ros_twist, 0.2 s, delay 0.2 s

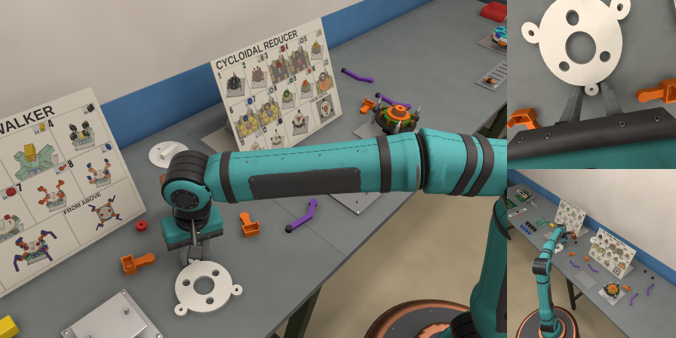R 431 625 16, 0 0 -100, 4 100 0, 34. Base. Camera -38 772 741, 63 -36 -69, -43 -90 7

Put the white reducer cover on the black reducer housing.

twist: {linear: {x: 0.000, y: 0.000, z: 0.000}, angular: {x: 0.00, y: 0.00, z: 0.00}}
gripper: {position: 0.034}
cmd_vel: {linear: {x: 0.000, y: 0.000}, angular: {z: 0.00}}
